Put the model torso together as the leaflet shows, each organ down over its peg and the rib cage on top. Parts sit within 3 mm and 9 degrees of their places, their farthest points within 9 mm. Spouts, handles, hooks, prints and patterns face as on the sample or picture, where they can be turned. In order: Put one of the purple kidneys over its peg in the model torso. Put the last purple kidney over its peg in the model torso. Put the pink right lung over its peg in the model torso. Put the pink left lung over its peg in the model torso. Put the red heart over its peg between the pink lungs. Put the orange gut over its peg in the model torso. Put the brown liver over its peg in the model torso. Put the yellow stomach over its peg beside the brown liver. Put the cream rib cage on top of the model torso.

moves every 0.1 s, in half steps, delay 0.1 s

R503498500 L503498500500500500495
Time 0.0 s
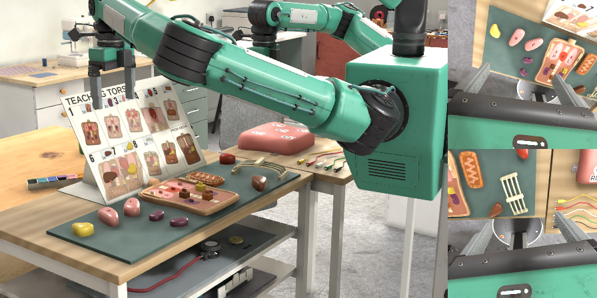C517 R527598710500600500548500588110e594555774 L438585623500600500548500588110e485544543

L507508499500492500500
L513526499500478500486
L521548499500460500500
L528568501500446500490
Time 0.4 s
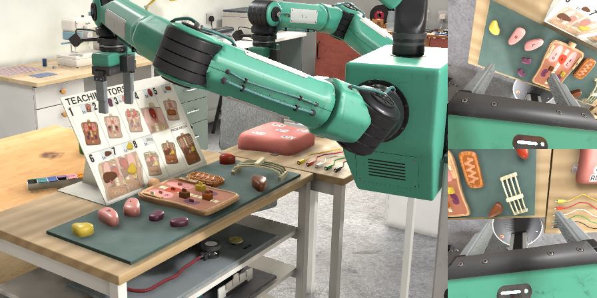C517 R527598710500600500548500588110e594555774 L439589623500600500538500593095e485545542

L533580499500438500500e499518484
L534584498500434500490e500514486
L535582499500432500500
L535582499500432500490
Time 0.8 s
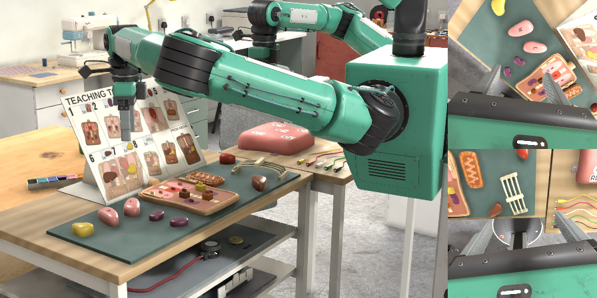C517 R527597710500600500548500588110e594555774 L446606623500600500492500600075e486549538

L534584501501432501500
L534584501501432501489
L534582498500434500500e493518501
L534582498500434500489e493516504
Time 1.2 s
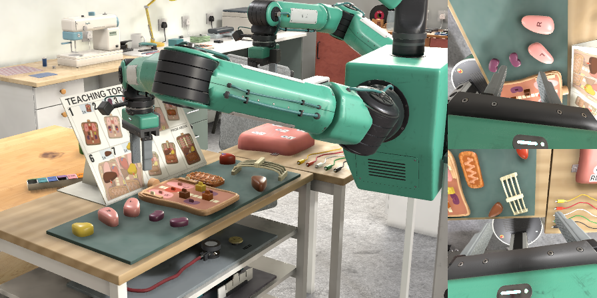C517 R527597710500600500548500588110e594555774 L453625623499600500445499583054e485554536

L533582499500436500500e490520507
L533582499500440500500e487530510
L524570499500452500500e487542504
L516552499500470500500e489542503
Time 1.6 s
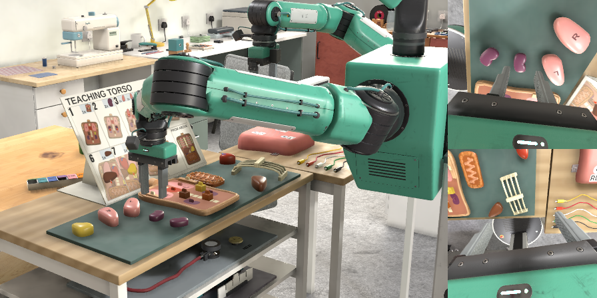C517 R527598710500600500548500588110e594555774 L459643622500600500414500550043e483558536

L510530499501484501500e494522500
L506510500
hold
hold
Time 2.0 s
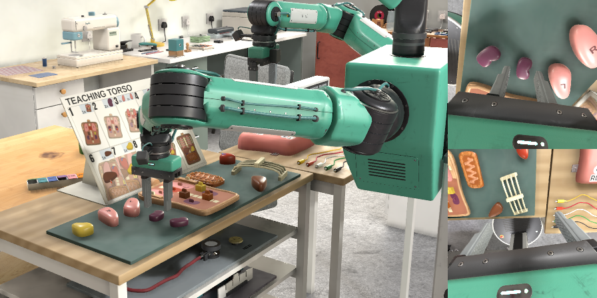C517 R527597710500600500548500588110e594555774 L460649622499600500409499541043e482563536

hold
hold
hold
L503496500
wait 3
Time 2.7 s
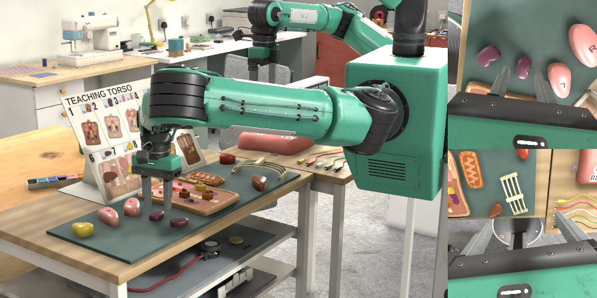C517 R527598710500600500548500588110e594555774 L460649622499600500409499541043e482563536

L500508500
L500518500
L500524500499500499500
L500522500
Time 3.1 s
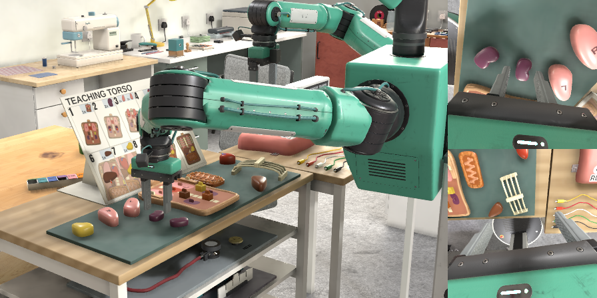C517 R527597710500600500548500588110e594555774 L460651622499600500409499541043e482564537

L503514500
L503506500501500501481
L501502499
L501500499500500500500
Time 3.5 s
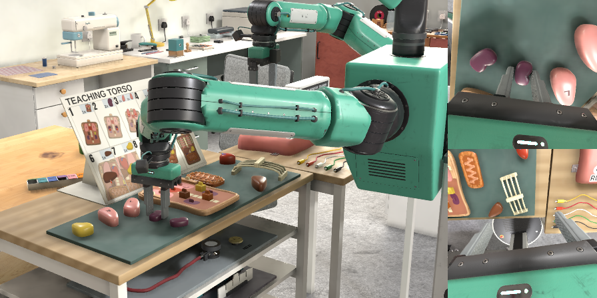C517 R527597710500600500548500588110e594555774 L460654623499600500409499541027e481566537

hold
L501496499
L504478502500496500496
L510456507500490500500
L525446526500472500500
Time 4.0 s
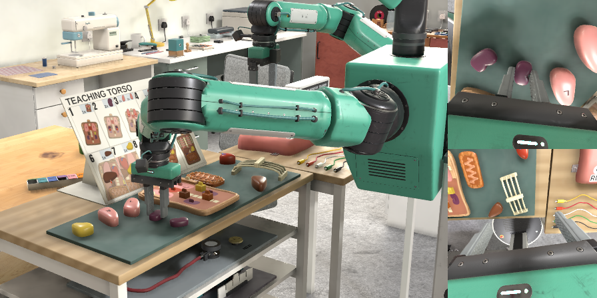C517 R527598710500600500548500588110e594555774 L460653622500600500408500540027e481565537

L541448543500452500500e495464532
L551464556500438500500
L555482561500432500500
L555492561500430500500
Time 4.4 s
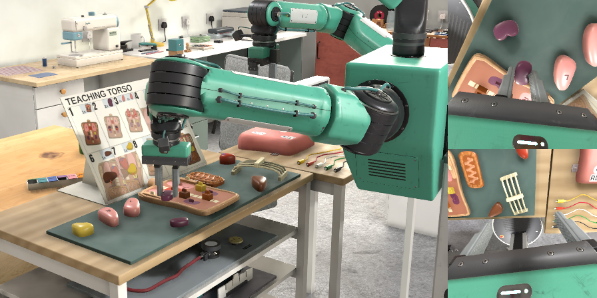C517 R527597710500600500548500588110e594555773 L468643630500600500400500509027e481559542

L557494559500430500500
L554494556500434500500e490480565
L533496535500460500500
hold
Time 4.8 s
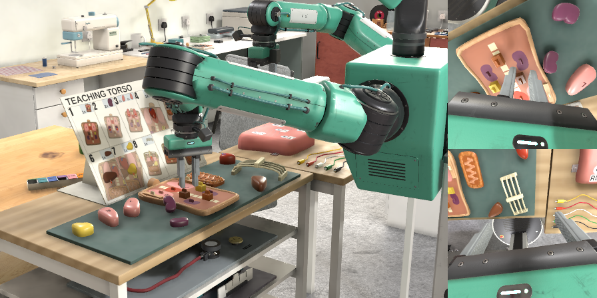C517 R527598710500600500548500588110e594555773 L479642643500600500408500460023e478555555

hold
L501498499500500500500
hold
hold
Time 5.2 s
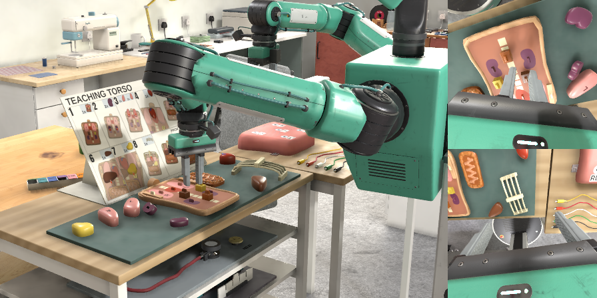C517 R527597710500600500548500588110e594555773 L481642644500600499411500454023e478554557

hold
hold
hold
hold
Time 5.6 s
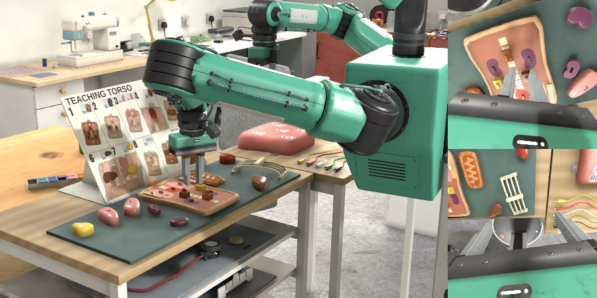C517 R527598710500600500548500588110e594555773 L481642645500600499411500455023e478554558

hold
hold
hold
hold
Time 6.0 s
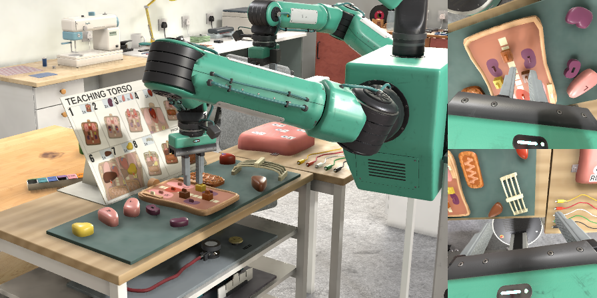C517 R527598710500600500548500588110e594555773 L481642645500600499411500455023e478554557

L496498496497512506500
L490498493494528511509
L485498487490544515500
L481498485484556518506
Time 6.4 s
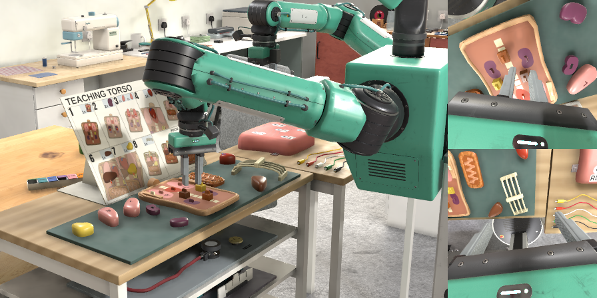C517 R527598710500600500548500588110e594555773 L480642644496600498407495463031e478553558

L478498485480560519500e502482526
L476498484477560519506e504478527
L476496484474560516500
L478496482471560516505
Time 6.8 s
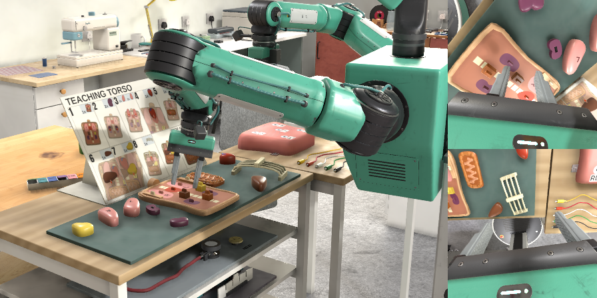C517 R527598710500600500548500588110e594555773 L475642641479597489402480507043e479550562

L478496482468560516500e498498524
L478496482466558513505e494510520
L476496484463556510500e494508520
L476496484460554510507e492516518
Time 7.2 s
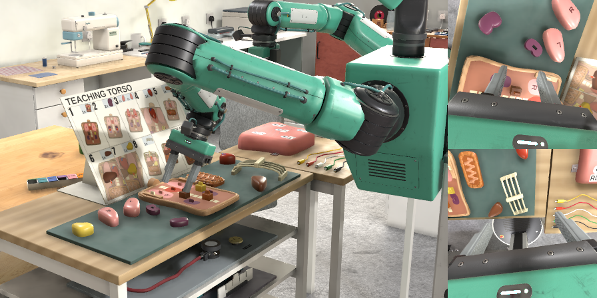C517 R527597710500600500548500588110e594555773 L469641638461590481419477553053e479549566

L479498484460550510500e494514522
L482502487463546508500e494516520
L485510490469534505500e490526515
L492518491479522504500e490528512
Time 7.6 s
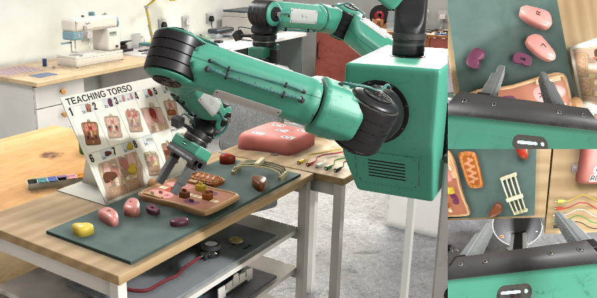C517 R527598710500600500548500588110e594555773 L464641635446580474447492584060e478551570

L496512496490510501500
hold
hold
hold
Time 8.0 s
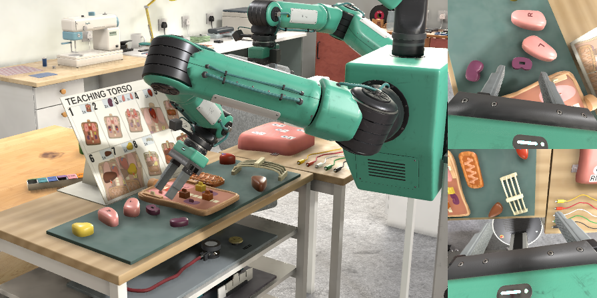C517 R527598710500600500548500588110e594555773 L463644634442577471455500589060e476554571

hold
hold
L503500497
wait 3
L490514493
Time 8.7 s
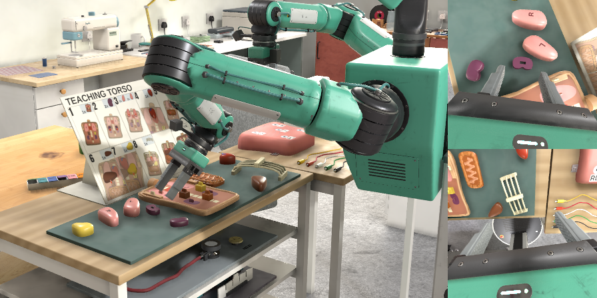C517 R527598710500600500548500588110e594555773 L463644634442577471455500589060e476555571

L478528488500500503500e490536487
L474536484e488552478
L476534484e492542486
L482522490e496522493
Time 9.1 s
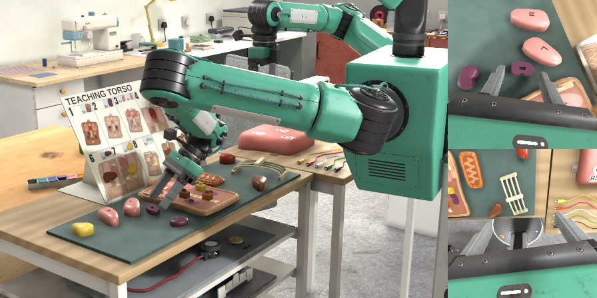C517 R527598710500600500548500588110e594555773 L458650631442576471455499589060e475561568

L492510494500502500496
hold
L501500499500500500496
hold
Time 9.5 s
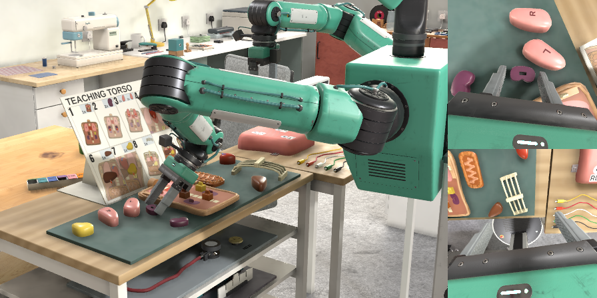C517 R527597710500600500548500588110e594555773 L456653630442576472456499590052e474563567

L500498500500500500496
L501498499
L501498499500500500496
hold
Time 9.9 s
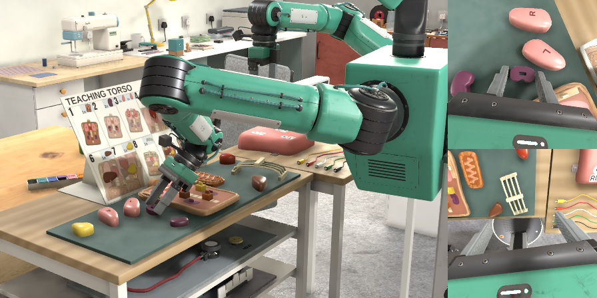C517 R527598710500600500548500588110e594555773 L456653630442576471456500590044e474563567

L503498500500500500496
hold
L501496499501500501496
L502484496509498497500
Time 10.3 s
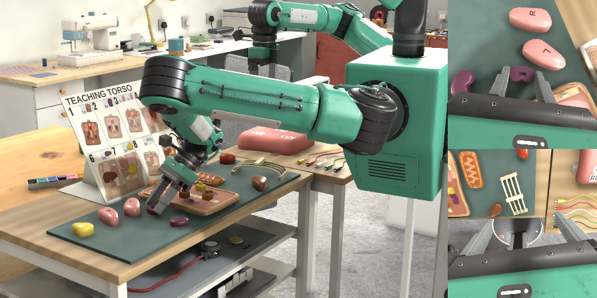C517 R527598710500600500548500588110e594555773 L456653630442576471456500590043e474563567

L500472492519494491500
L499474484536490480500
L499484479550486472500
L498490474556484466500
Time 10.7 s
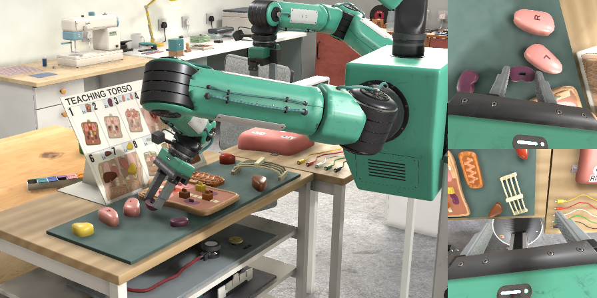C517 R527598711500600500548500588110e594555773 L456648628452586484450488586043e476563555

L499494476556482463500
L501496477555480459500
L502494476553480457500e549536404
L502492476551480455500e547534419
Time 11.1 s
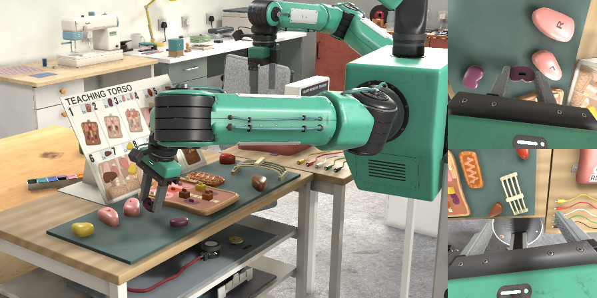C517 R527597710500600500548500588110e594555773 L455648623479596517433474569043e485570528

L501488477549480453500e543538435
L501488477548482452500e538534447
L499486476546482450500
L501486477542484449500
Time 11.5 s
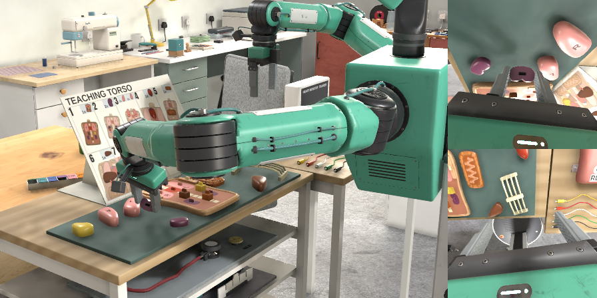C517 R527598710500600500548500588110e594555773 L455645618508587549416480550043e494578512

L502490479537486451500
L502500484528490462500
L503510489520494475500
L503508494510498488500
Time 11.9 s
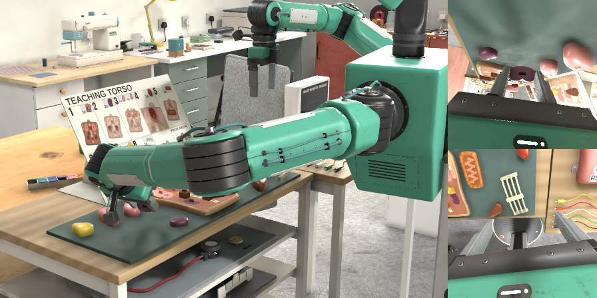C517 R527597710500600500548500588110e594555773 L454645613528566569408498539043e499584507

hold
hold
hold
hold
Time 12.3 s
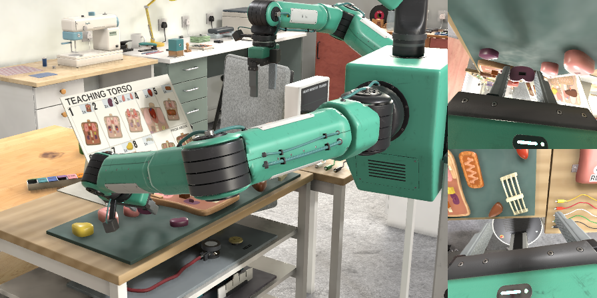C517 R527597710500600500548500588110e594555773 L454646613530563571408500538043e499585507

hold
L504498504
hold
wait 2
L503504500
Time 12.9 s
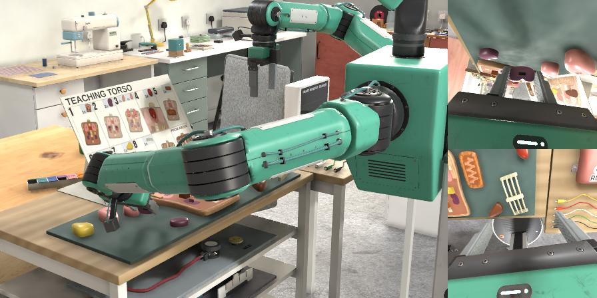C517 R527597710500600500548500588110e594555773 L454646613530564571408500538043e498585507

L501512501501502501500
L501516501
L501516501
L503512500
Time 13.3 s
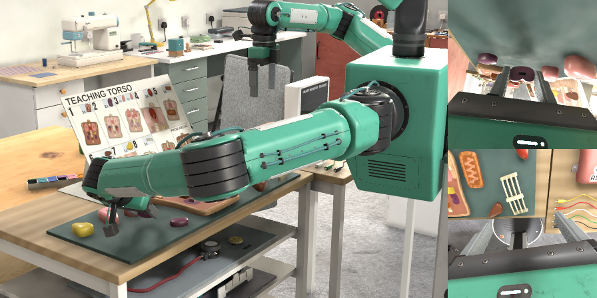C517 R527597710500600500548500588110e594555773 L454649614530563571408499539043e498586507

L503510500
L503510500
L503510500
hold
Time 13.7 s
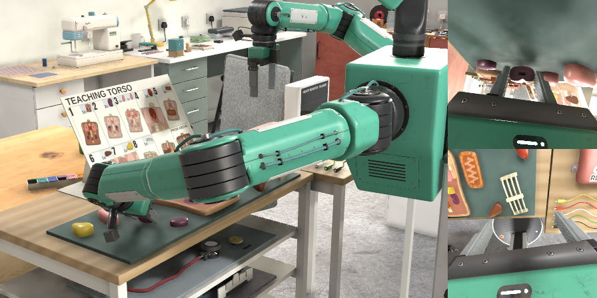C517 R527597710500600500548500588110e594555773 L454652613530563571408499539043e498587508

hold
hold
hold
L501498501500500500511
hold
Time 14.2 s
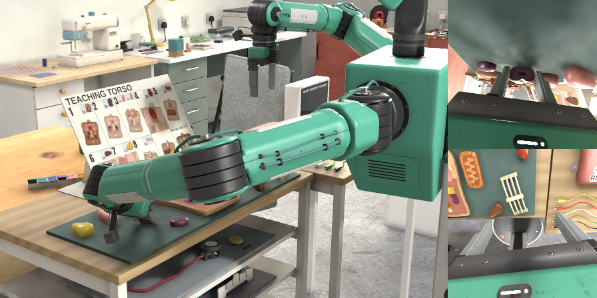C517 R527597710500600500548500588110e594555773 L454652613530563571408499539043e497587508

hold
L503498500
L503496497
L498484486
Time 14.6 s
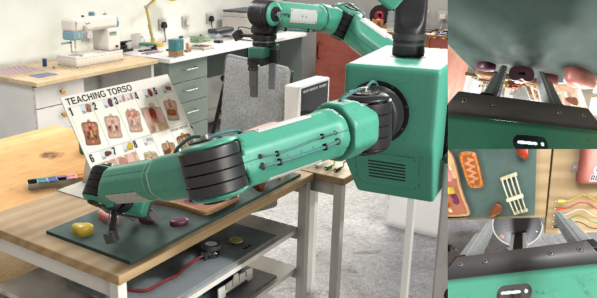C517 R527597710500600500548500588110e594555773 L454652613530563572408499539054e497587508

L491472473
L487464463499500501500
L487464463493500504500
L495474483481500507500
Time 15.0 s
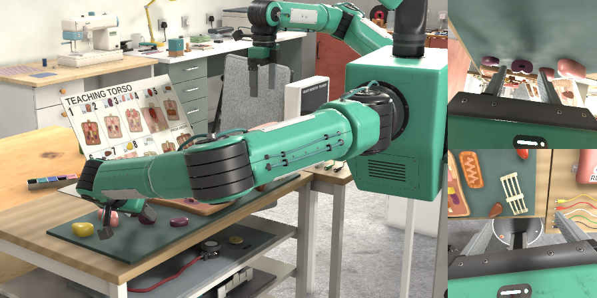C517 R527597710500600500548500588110e594555773 L452647607529564571408499539054e500586505

L504486504471500511500e491478511
L507494513469502513500e483476519
L507494513466500513500e480476522
L508494512466500513500e478480524
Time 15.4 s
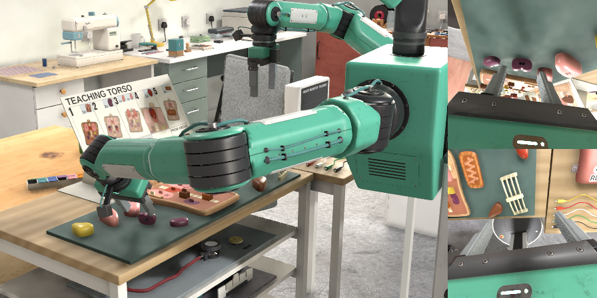C517 R527598710500600500548500588110e594555774 L452644607524579556408499540054e499582506

L508492512466500513500e475476529
L507492513466500513500e472472535
L507492513466500513500
L505490511466500513500
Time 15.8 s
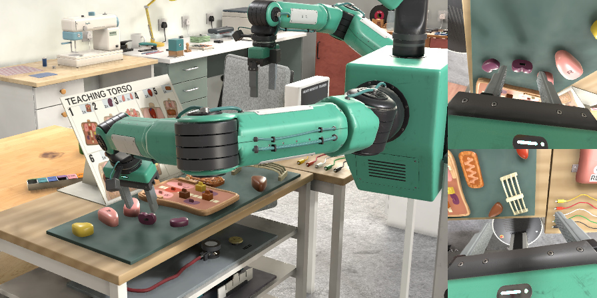C517 R527598710500600500548500588110e594555773 L453643610514593534408500539054e495577511

L507490510466500513500
L507490510469502513500
L507490510470502512500
L504492507474500511500
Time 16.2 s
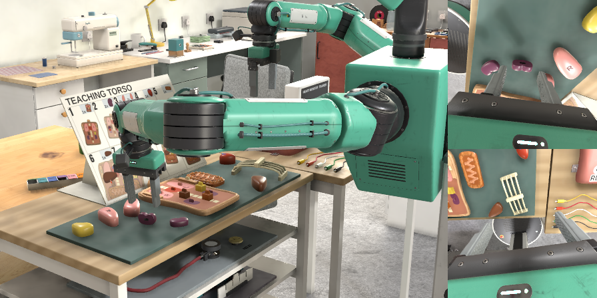C517 R527597710500600500548500588110e594555773 L454642612505599511408500540054e489571520

L504494504483500508500
L504496502493500504500
L503496500
hold
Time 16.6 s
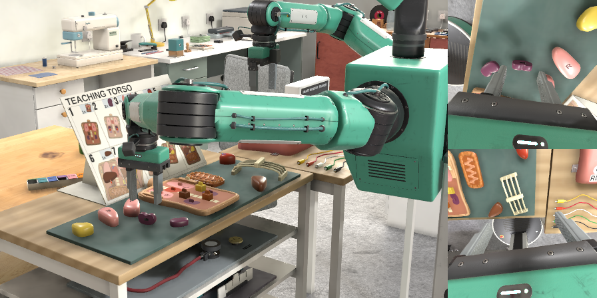C517 R527598710500600500548500588110e594555773 L454641613500600501408500540054e486568526

L501498501500500500500
L501498501497500500500
L503500503493500501500
L504500504489500503506
L505504509484502504500
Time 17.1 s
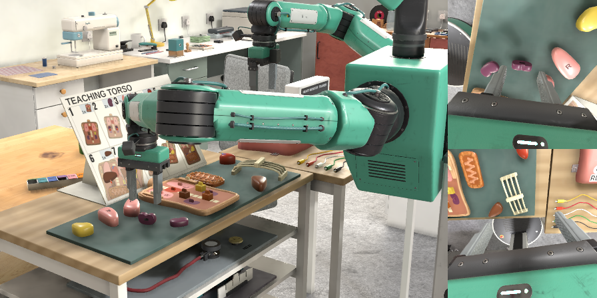C517 R527597710500600500548500588110e594555773 L454641613500600498408500540054e485568527

L505506511482502504500
L507508510483500502500
L504508507487500501500e485488536
L503504503493500501500
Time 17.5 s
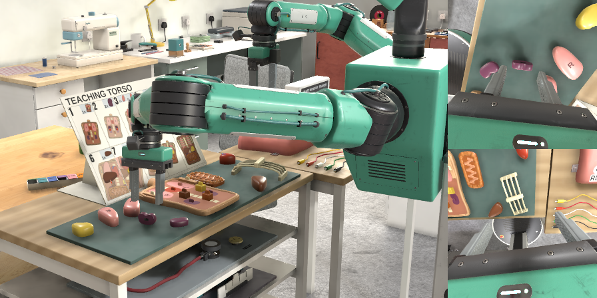C517 R527598710500600500548500588110e594555773 L455643615497599486408503540058e482566535

hold
hold
hold
hold
hold
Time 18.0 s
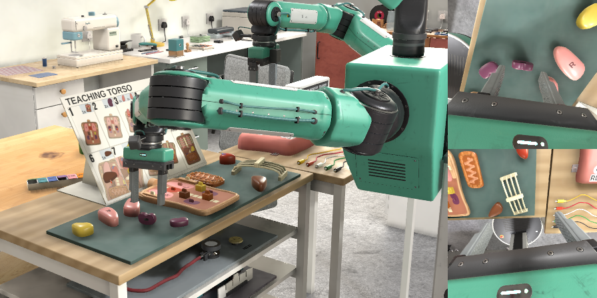C517 R527598710500600500548500588110e594555773 L455643615497599483408504540060e481564538

L502516496
L502532493
L500540492
L500536494500502500500
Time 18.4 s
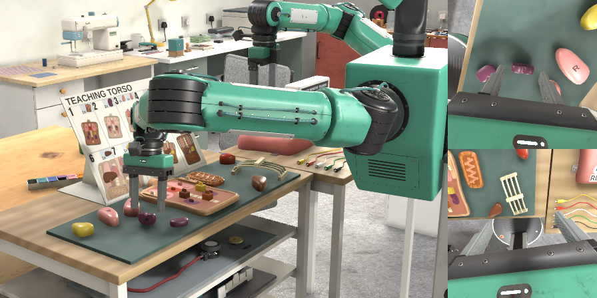C517 R527597710500600500548500588110e594555773 L455648615497599483408504540060e481566537

L502524496
L503512497
L501504499
hold
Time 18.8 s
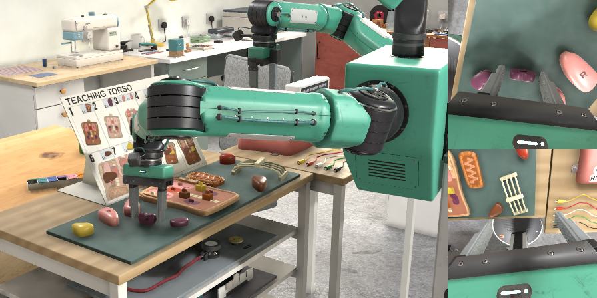C517 R527597710500600500548500588110e594555773 L455653614497599483409504541060e480569537

hold
L503498500500500500480
hold
hold
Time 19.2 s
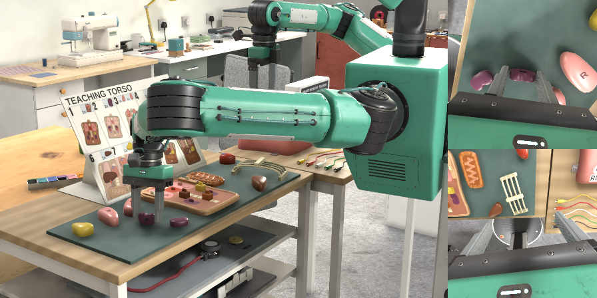C517 R527597710500600500548500588110e594555773 L455653614497599483409504541043e480569537

hold
L500494500
L500482500504500499495
L503470500510498496500
L503472500519498493500
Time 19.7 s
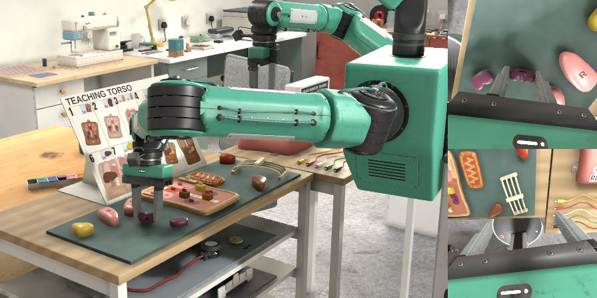C517 R527598710500600500548500588110e594555773 L455652614497599484409504541043e481569537

L503482500527500491500
L503490500533500488500
L501494501533498488500
L501494501534498490500
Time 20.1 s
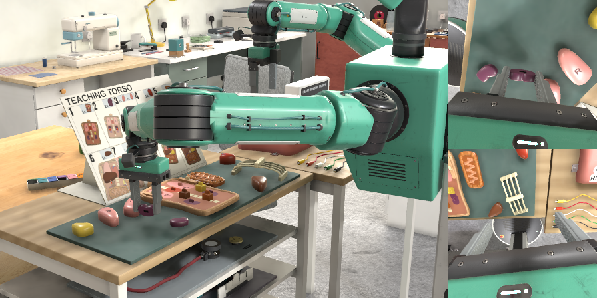C517 R527597710500600500548500588110e594555773 L455648614504600502409503541043e485571527

L503496503534498490500e522518462
L503494500533498488500
L503492500533500488500
L503492500533500488500
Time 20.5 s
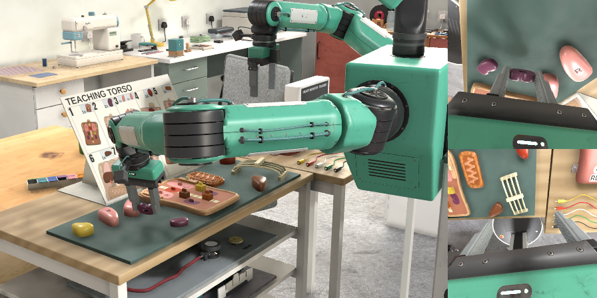C517 R527597710500600500548500588110e594555773 L455647614513596527408501540043e490575518

L501492501533498488500
L501494501533498488500
L503496500530500491500
L501498499523500492500
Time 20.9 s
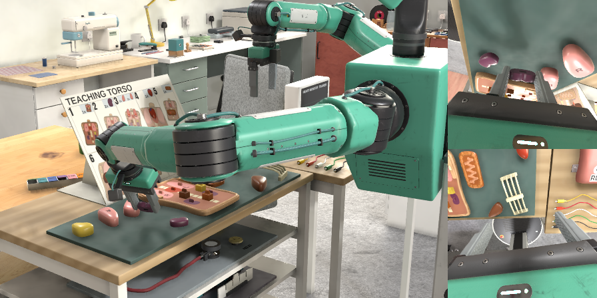C517 R527597710500600500548500588110e594555774 L455646614521585549408500540043e495580511

L500504500514498495500
L500502500509498497500
L503500500
hold
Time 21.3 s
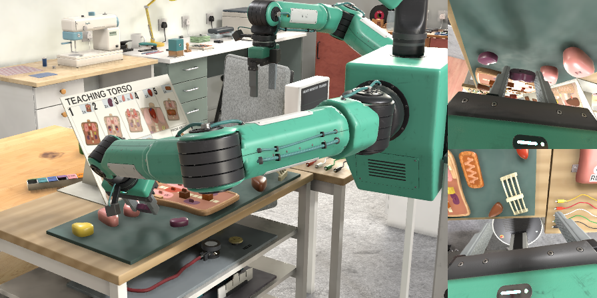C517 R527598710500600500548500588110e594555773 L454647614525577559408500539043e497583509

hold
L503504503
L503512503497500500500
L504516502
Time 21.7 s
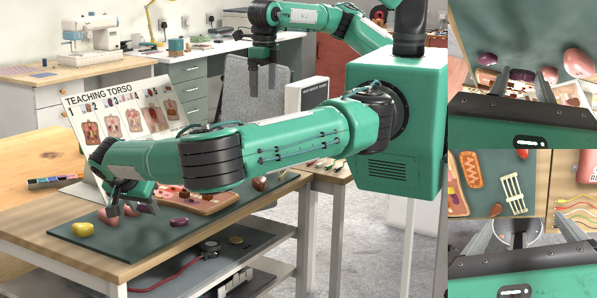C517 R527597710500600500548500588110e594555773 L455648614525577559408500539043e497583509

L504516502
L503514500
L503512500
L503510500
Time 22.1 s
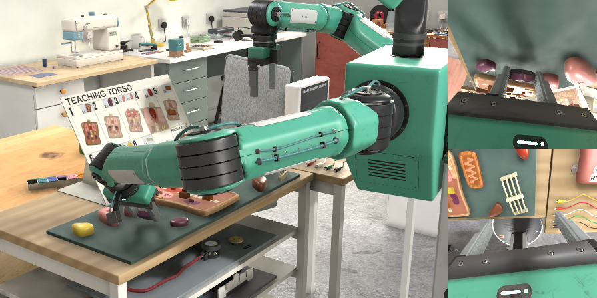C517 R527597710500600500548500588110e594555773 L455651614525577558408500539043e496584510

L503508500
L501504501
hold
hold
